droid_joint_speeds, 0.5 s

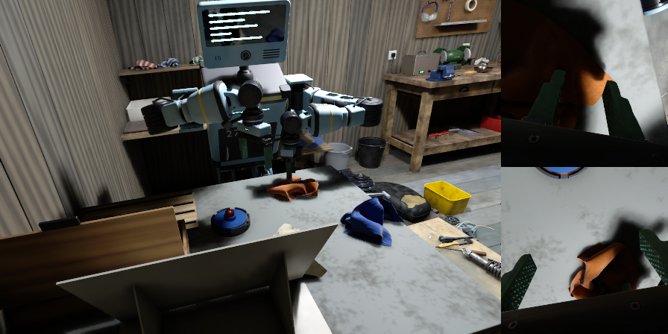R joints 130 19 -81 90 -81 101 137, 510 -52 185, 1 1 -100, -90 -44 -1, 110. L joints 116 37 -91 134 -95 90 -28, 347 119 35, -1 0 -100, -82 57 1, 41. Torso joints 358. Base. Camera 1360 -221 558, -90 16 -42, 20 98 -7

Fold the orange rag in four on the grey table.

[0.00, 0.00, 0.00, 0.00, 0.00, 0.00, 0.00, 0.00, -0.02, -0.02, -0.03, 0.01, -0.04, -0.01, -0.67, 0.62, 0.000, 0.000, 0.000, 0.000]
